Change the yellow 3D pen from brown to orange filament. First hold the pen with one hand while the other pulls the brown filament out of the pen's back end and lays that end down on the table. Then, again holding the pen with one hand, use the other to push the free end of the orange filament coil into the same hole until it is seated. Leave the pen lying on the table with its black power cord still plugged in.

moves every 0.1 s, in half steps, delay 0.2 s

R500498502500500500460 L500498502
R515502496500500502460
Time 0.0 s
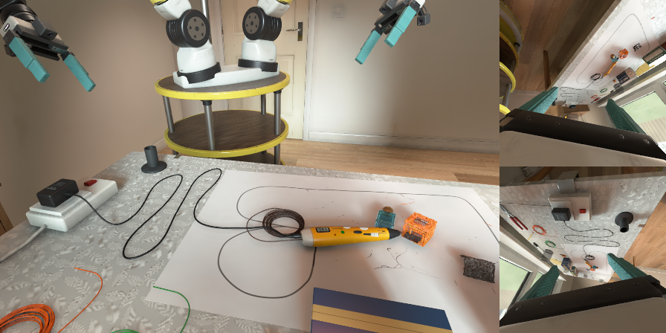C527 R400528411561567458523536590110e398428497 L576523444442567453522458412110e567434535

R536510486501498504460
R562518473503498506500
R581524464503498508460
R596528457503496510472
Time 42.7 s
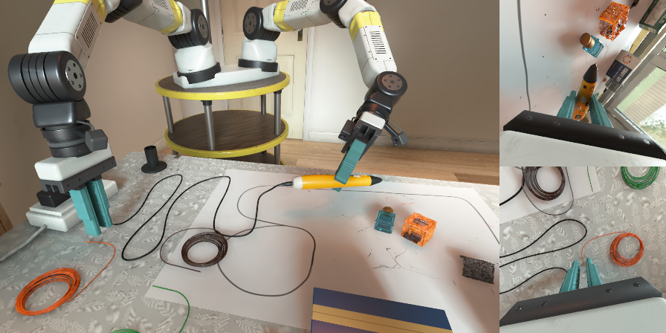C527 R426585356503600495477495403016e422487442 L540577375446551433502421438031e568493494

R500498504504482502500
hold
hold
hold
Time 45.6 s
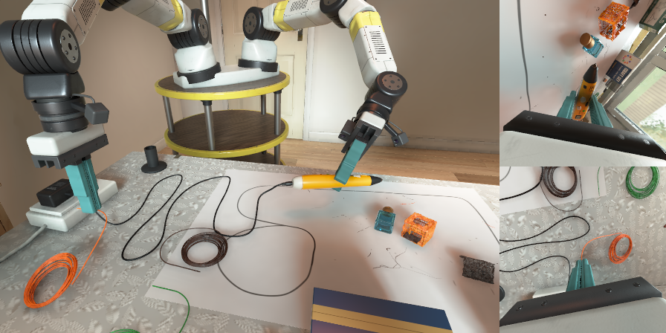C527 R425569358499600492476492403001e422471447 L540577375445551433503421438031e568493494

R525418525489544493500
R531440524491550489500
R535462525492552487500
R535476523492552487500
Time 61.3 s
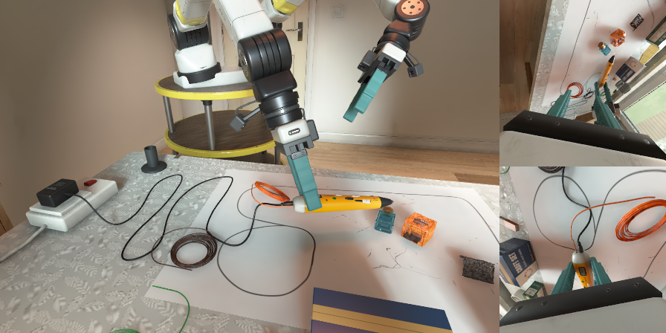C527 R524579355529592474494528596036e474481446 L555551405445567450504443418052e567456509

R509532489
R510528499
R508520503
R501514504
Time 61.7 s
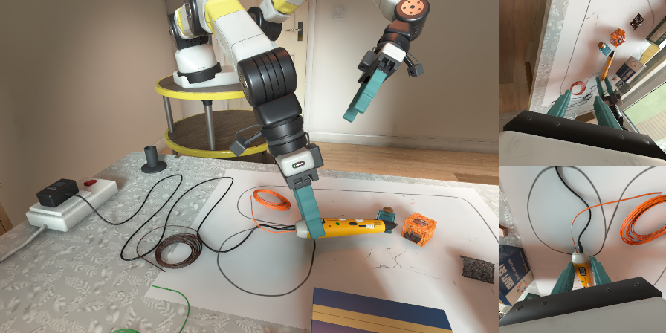C527 R525587351529594480494522597036e476498444 L554551405445567450504443418052e567456509

hold
hold
hold
hold
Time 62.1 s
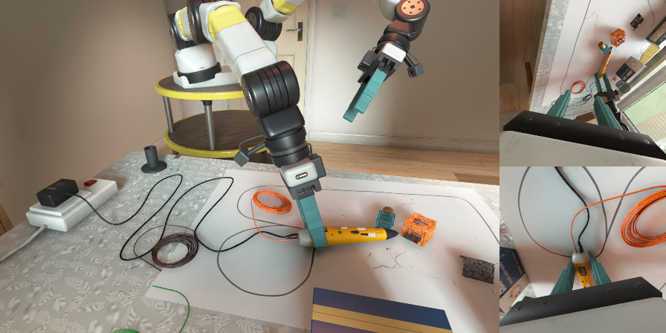C527 R526590351529594480495523597036e476499444 L555551405445567451504443418052e567457509

hold
hold
hold
R499498506
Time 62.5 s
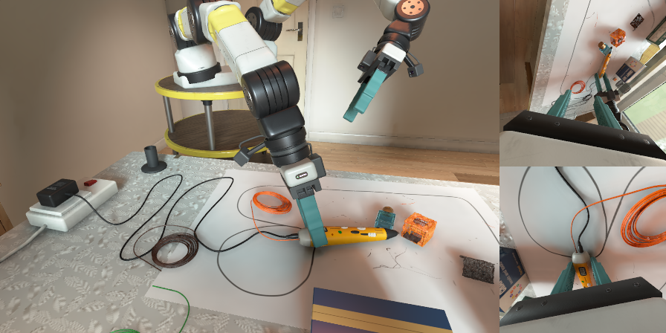C527 R526590351529594480495523597036e476499444 L555551405445567451504443418052e567457509

hold
hold
R498496504500500500511
hold
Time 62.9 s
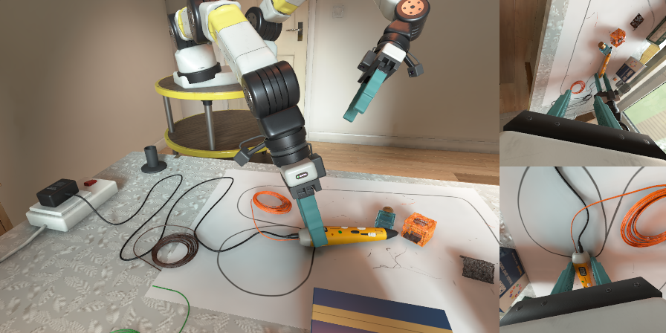C527 R526590351529594480495523597036e476499444 L555551405445567451504443418052e567457509

hold
hold
hold
hold
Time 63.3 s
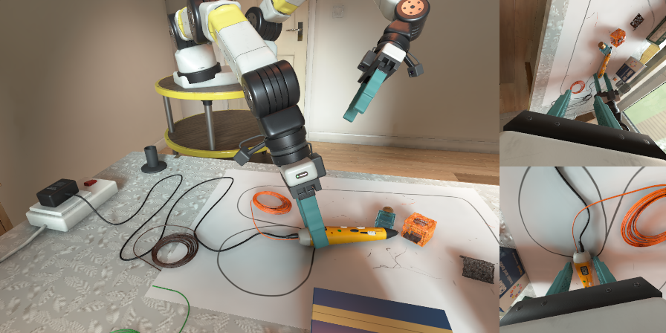C527 R526590351529594480495523597047e476499444 L555551405445567451504443418052e567457509

hold
hold
hold
R495488507
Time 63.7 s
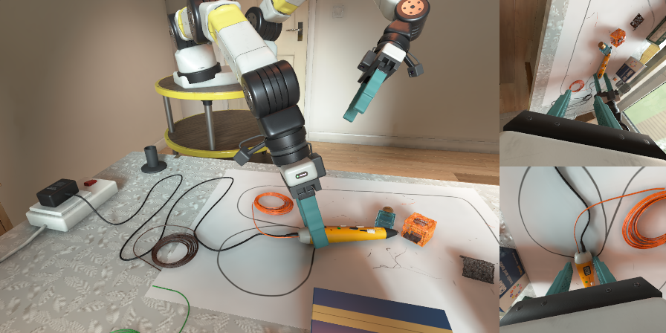C527 R526590351529594480495522597047e476499444 L555551405445567451504443418052e567457509

R491472511
R486456514
R484450518
R481446522
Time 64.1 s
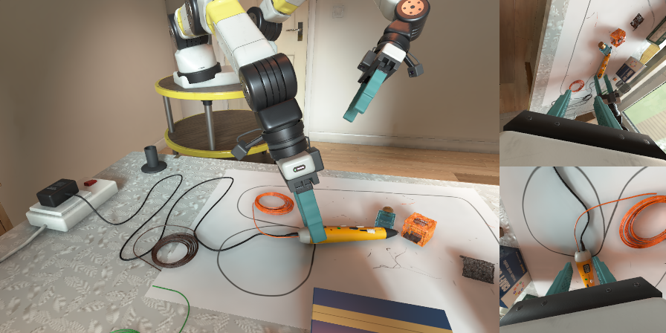C527 R525585352529593480495523597047e475491444 L555551405445567451504443418052e567457509

R478440530
R476434533
R475434535
R478440534
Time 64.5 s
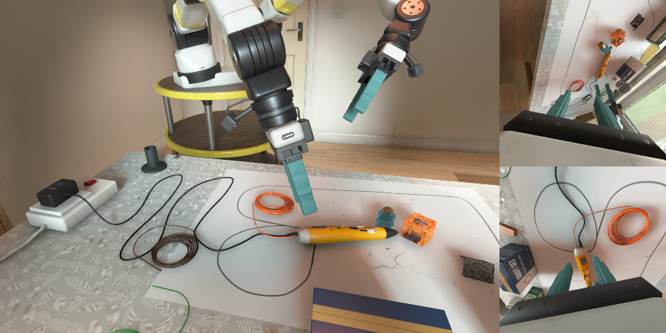C527 R520572358529593480495523597047e471473448 L555551405445567451504443418052e567457509

R480448528
R486466518
R493486509
hold
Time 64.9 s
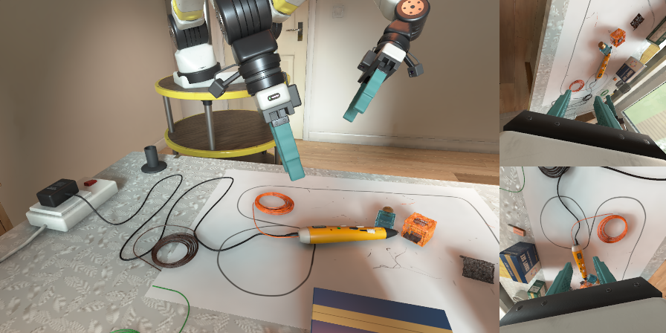C527 R516562363529593480495523597047e468461452 L555551405445567451504443418052e567457509

hold
hold
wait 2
R500498500
hold
